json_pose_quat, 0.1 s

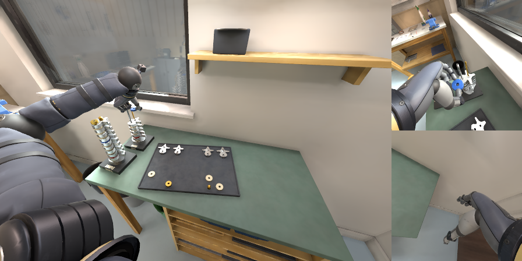R 515 -359 279, 0 0 -100, 100 0 0, 96, tips 15 -12 123, 21 106 124, 4 106 125, -13 107 122, -28 104 102. L 468 595 262, 36 9 -93, 27 -96 1, 15, tips 17 -26 107, 18 -66 108, 6 -45 62, -10 -43 56, -22 -41 51. Base. Head 30 36. Camera 125 44 559, 70 41 -59, 51 -86 0
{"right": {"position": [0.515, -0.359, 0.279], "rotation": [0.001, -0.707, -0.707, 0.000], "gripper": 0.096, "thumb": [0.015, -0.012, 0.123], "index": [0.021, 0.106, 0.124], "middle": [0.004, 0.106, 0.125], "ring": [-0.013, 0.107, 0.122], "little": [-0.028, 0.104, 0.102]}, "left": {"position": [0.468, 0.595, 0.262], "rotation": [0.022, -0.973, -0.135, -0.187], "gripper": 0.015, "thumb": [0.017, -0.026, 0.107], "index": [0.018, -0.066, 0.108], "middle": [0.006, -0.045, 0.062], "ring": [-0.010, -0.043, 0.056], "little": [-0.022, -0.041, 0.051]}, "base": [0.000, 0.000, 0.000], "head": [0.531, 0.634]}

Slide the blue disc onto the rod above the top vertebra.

{"left": {"position": [0.469, 0.640, 0.287], "rotation": [0.027, -0.973, -0.128, -0.191], "gripper": 0.000, "thumb": [0.017, -0.034, 0.104], "index": [0.019, -0.058, 0.104], "middle": [0.006, -0.045, 0.063], "little": [-0.021, -0.041, 0.051]}, "head": [0.530, 0.633]}
